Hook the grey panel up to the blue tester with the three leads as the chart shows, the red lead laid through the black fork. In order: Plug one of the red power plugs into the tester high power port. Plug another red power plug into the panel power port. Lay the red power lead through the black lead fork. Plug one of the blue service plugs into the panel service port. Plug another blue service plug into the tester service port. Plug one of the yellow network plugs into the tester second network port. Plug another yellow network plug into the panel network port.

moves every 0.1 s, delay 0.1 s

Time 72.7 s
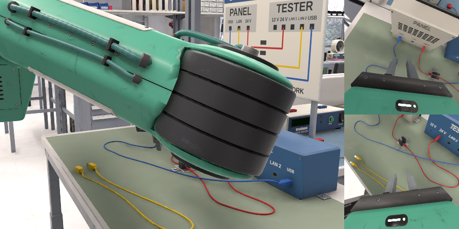C512 R494563459503579561600499497028e512516334 L479550551547579539565499424028e399497601

R463510531501481500500 L465491543501497500500
R462510530500481500500e517513543 L465491543501497500500
R462510529500481500500e516510545 L465491543500497500500
R461510528500481500500e514510546 L464491543500497500500
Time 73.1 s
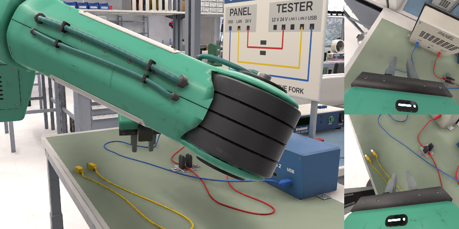C512 R478568473485579560597499525028e519523352 L464546570545579541568500427028e368492601

R460510527500480500500 L464491543500497500500
R460510527500480500500 L465490543500497500500
R461510526500481501500 L466490542501497500500
R462511526500481501500 L466491542501497500500
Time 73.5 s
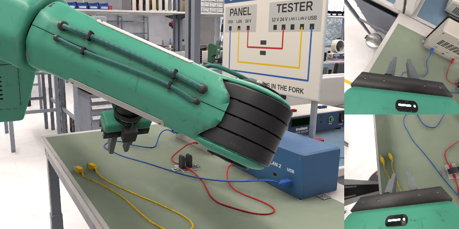C512 R463572484470579554587500548028e523528373 L451543586543579543571500429028e340487592

R468509522500484500500e502505544 L470492535500497500500
R476506516501488500500e501501533 L477494526
R486503508501493500500 L487495514
R494500502 L495497505
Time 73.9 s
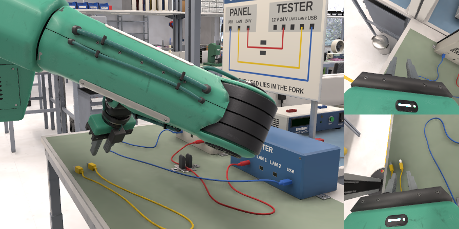C512 R452575492461579548577500564028e523529387 L442541599542579544572500431028e327484584

R499499499
R500499499500500500500
hold
L499499499
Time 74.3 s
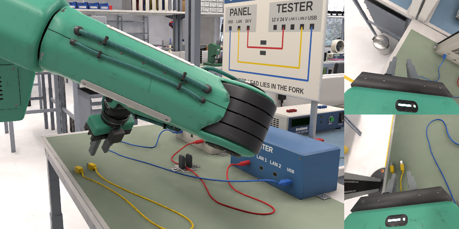C512 R452575492461579547577500564028e523529388 L442541599542579544573500431028e326484584

hold
hold
R500500497 L500498497
R501500497 L500498496
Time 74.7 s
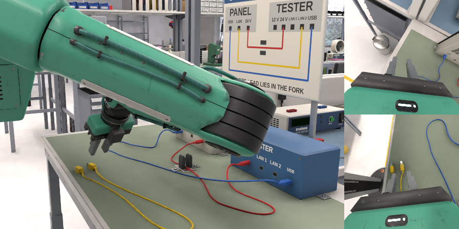C512 R452575492461579547577500564028e523529388 L442541599542579544573500431028e326484584

L500498497
hold
R499499499
R499499499500500500491
R497502500501500498500
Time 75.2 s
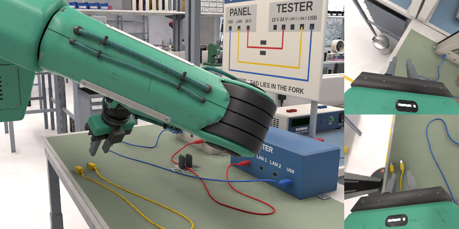C512 R452575491461579547577500564019e523529387 L442541598542579544573500431028e327484584

R494505503504500496500
R489509506506500493500
R486512509508500491500
R485514511509500490500
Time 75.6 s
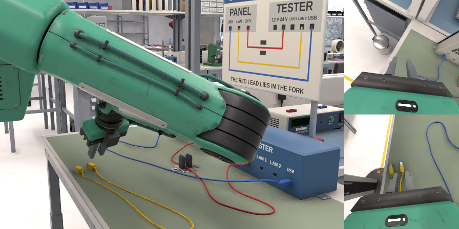C512 R449579494468578553576488564019e521535390 L442541598542579544573500431028e327484584

R486513510509501490500
R488510508507501492500
R491507505505500494500
R496507502503500497500
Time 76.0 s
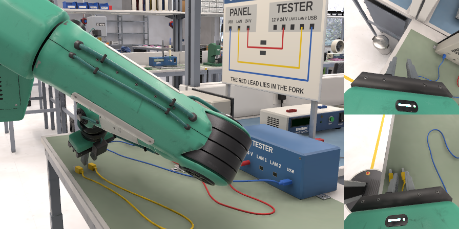C512 R444584498477576561574472562019e515544394 L442541598542579544573500431028e327484584

R499510500
R502509500
R504505502
R506505504499500501500e504494504
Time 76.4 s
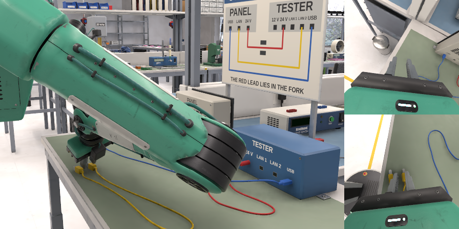C512 R444586499478575562573471561019e514545393 L442540598542579545573500431028e327484584

R507506505497500502500
R506507503493500506500
R504507500489500511500
R503503498488500513500
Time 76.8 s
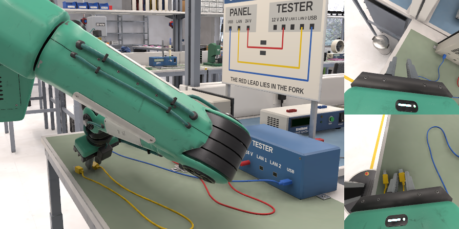C512 R447588501471578556576482563019e517541395 L442541599542579544573500431028e327484584

R503500498488500513500
R502499499492500510500
hold
R500499499
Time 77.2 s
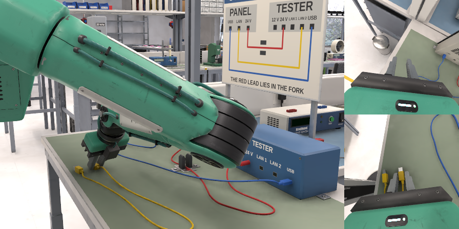C512 R448589501460579547577500564019e519537397 L442541599542579544573500431028e327484584

hold
hold
hold
hold
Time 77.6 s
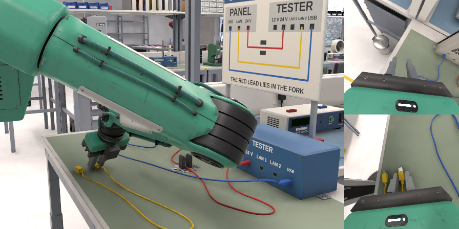C512 R448589501460579547577500564019e519537397 L442541598542579544573500431028e327484584

hold
hold
R499499498500500500481
hold
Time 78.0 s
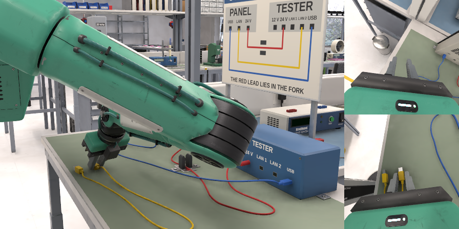C512 R448588501460579547577500564018e519537397 L442541598542579544573500431028e327484584

hold
hold
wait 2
R504489502500502500500
R509477505500505500500
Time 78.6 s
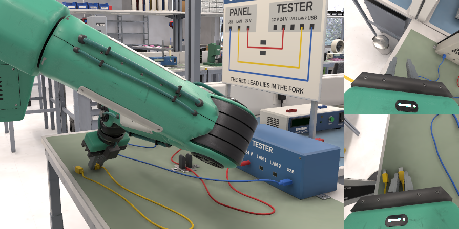C512 R449587501461579548578500563015e519536397 L442541598542579544573500431028e327484584

R517470504500510499500e508486497
R525470499500515500500e508487488
R532479490500518500500
R535491483500519500500
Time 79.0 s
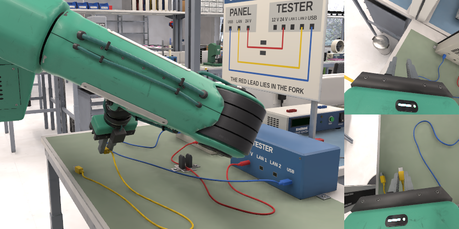C512 R459576501471579554589500547015e522532392 L442541599542579544573500431028e327484584

R535497480501519500500
R535498479501519500500
R536498479500520500500
R536498480499519499500
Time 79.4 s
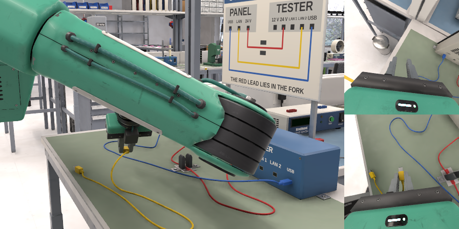C512 R474575492488579561598500520015e521534375 L442540598542579544573500431028e326484584

R536498480500519499500e496498471
R536498479500519500500
R536498478500520500500
R536498478500520500500
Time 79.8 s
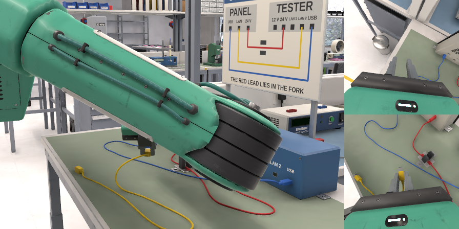C512 R490574483505579561600500491015e518533363 L442541598542579544573500431028e327484584

R536498479500519500500
R537499481500519499500
R538500481500520499500e495498484
R538501481500519500500e496497486
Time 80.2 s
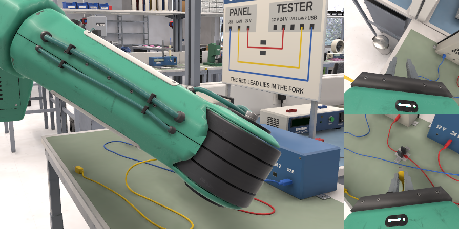C512 R506574475523579557593500463015e515533354 L442541598542579544573500431028e327484584

R538501482500519500500e496498488
R537501483500519500500e496500491
R538501483500520499500e497500493
R538502482500520499500
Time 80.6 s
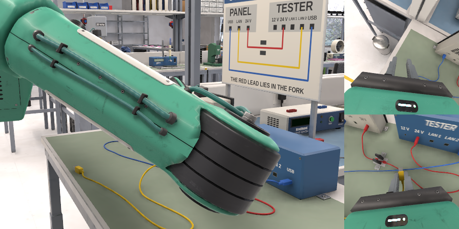C512 R522575468538579549579500439015e514533349 L442541598542579544573500431028e327484584

R537502482500519500500
R538501482500519500500
R538501482500519500500
R537503484500519500500
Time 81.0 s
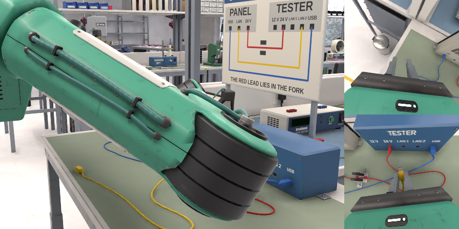C512 R538576460549579536559500419015e513533348 L442541598542579544573500431028e327484584

R537507491500515499500
R534511499499510499500e505502512
R527512505
R518510507
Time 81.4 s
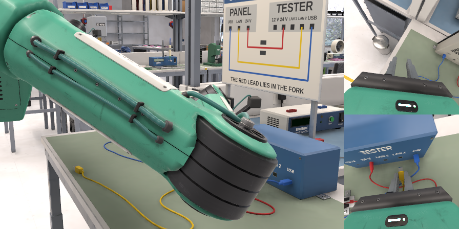C512 R554581460555579527545499411015e514534352 L442541598542579544573500431028e326484584

R508506503
R501501500501500500500
hold
hold
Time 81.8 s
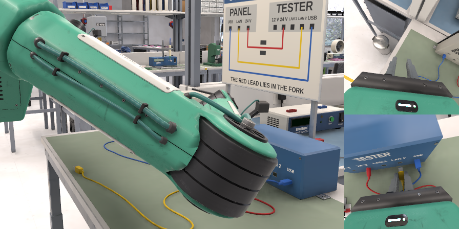C512 R555582460555579528545500411015e514535353 L442541598542579544573500431028e326484584

R504499501
R509499503500500501500
R509499504
R506499503
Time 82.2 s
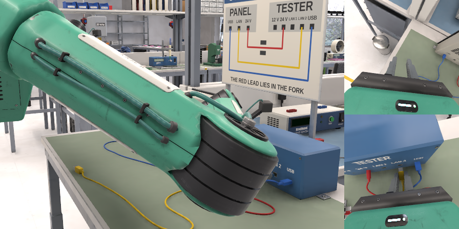C512 R558582462554579528545500411015e515535355 L442541598542579544573500431028e326484584

R506498502
R507498503
R508498503
R508499503500500499500
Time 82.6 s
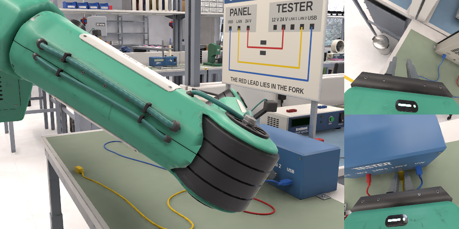C512 R560582463554580527545500411015e516535357 L442540598542579544573500431028e326484584

R508499503
R509499504
R509499503
R505499501
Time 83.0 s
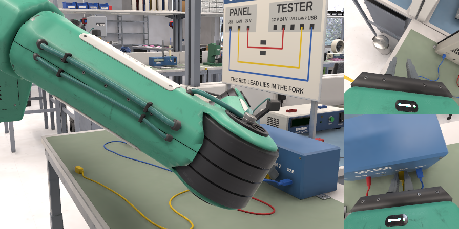C512 R561582463553580526545500411015e516535358 L442540598542579544573500431028e327484584

R501499499
R498498498
R497498498
hold
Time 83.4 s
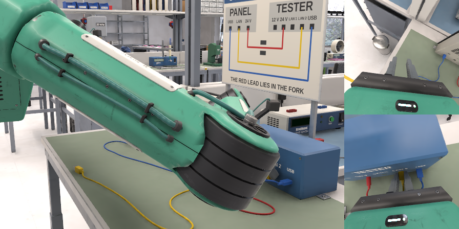C512 R561582463554580527545500411015e516535357 L442541599542579544573500431028e327484584

hold
R498498498500500500513
hold
hold
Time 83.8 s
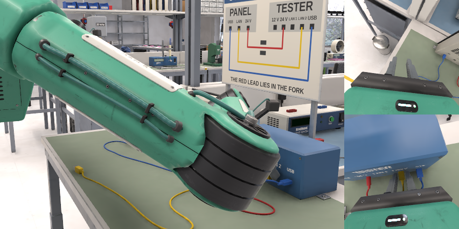C512 R561581463554580527545500411028e516535357 L442541598542579544573500431028e326484584

hold
R496495497
R490486494
R480477492500498500500e502490490
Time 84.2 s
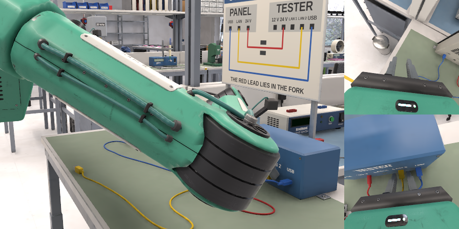C512 R559579462554580527545500411028e516534356 L442541599542579544573500431028e326484584

R469471493500494500500e501488485
R463474496500490500500e500489486
R461484503500485500500
R461493508500482500500
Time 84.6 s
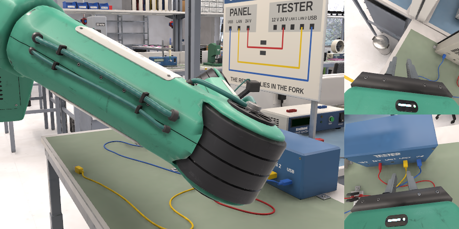C512 R545569461550579534557499418028e516530350 L442540598542579544573500431028e326484584

R460496510500481500500
R460496509500481500500
R460495508501481500500
R460495508501481500500e501495497
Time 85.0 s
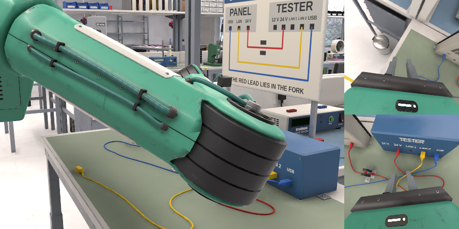C512 R528567466539579547577499437028e515529348 L442541598542579544573500431028e327484584

R460496508500481500500
R461497509500481501500
R460498509500481501500
R460499508500481500500
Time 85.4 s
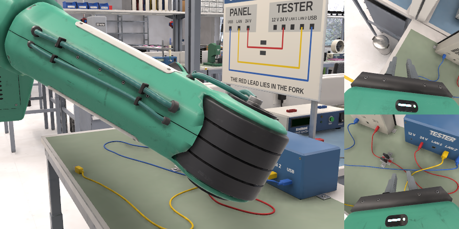C512 R511566470524579556592499461028e516528349 L442541598542579544573500431028e327484584

R459500508501481500500
R460501508501481500500e504499509
R460502508500481501500
R460502508500480500500
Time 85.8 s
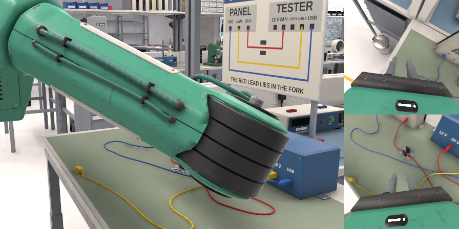C512 R494567475508579561599499488028e517529353 L442541598542579544573500431028e327484584

R459503507500481500500
R459504507500481500500
R459505507500481501500
R460505507501481501500e506501521
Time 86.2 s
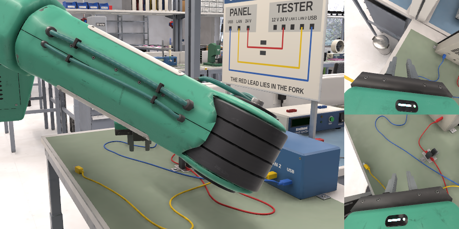C512 R475569479488579560598500519028e519531361 L442541598542579544573500431028e327484584

R461506507500481500500
R461506507500481500500
R460507506500481501500
R460507506500481500500
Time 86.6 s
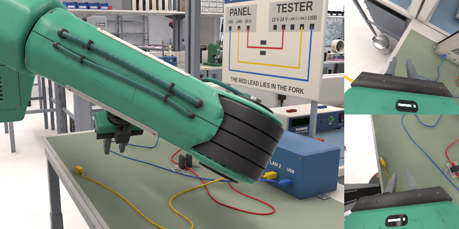C512 R460572482474579555590500543028e521533372 L442541599542579544573500431028e327484584

R461506506500482500500
R467505505501484500500
R476504503501488501500e501499520
R486502501500493500500
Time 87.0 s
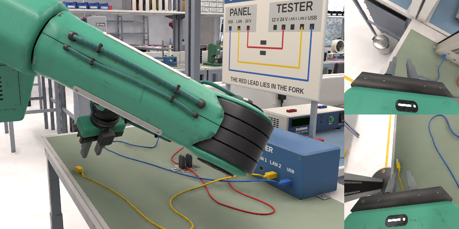C512 R446575485462579548578500562028e521534383 L442541599542579544573500431028e327484584

R494500499
hold
hold
hold
R496503501502500498492
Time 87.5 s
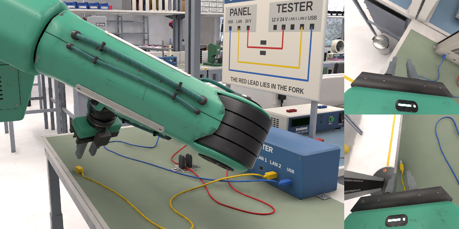C512 R445575485461579547577500564028e521534385 L442541598542579544573500431028e327484584

R493507504504500496500
R488510507507500493500
R486513509508500490500
R485514510509500489500
